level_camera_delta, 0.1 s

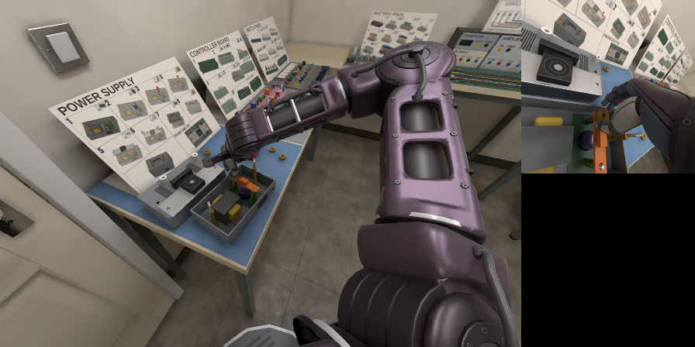R -79 390 387, 0 100 -1, -42 1 91, 26, tips 13 20 105, 20 58 106, 5 59 106, -8 34 50, -18 34 46. Base. Head -31 46. Camera 483, 0 72 70, 100 0 0

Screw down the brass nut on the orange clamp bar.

R502499501500444501499t499501500i499500500m500499500r500498503l501499502 B500500500
